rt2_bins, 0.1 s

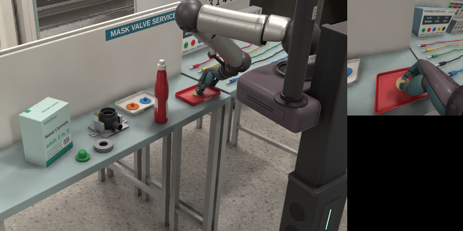R 543 -24 925, 23 49 -84, 90 -44 0, 1, tips 16 36 124, 17 57 126, 6 45 63, -10 43 56, -22 42 51. Base. Camera -785 1077 1784, 70 -51 -50, -58 -81 3

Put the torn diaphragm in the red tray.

0 128 128 128 128 128 128 255 128 126 129 128 129 128 128 128 128 128 128 128 128 128 128 128 128 128
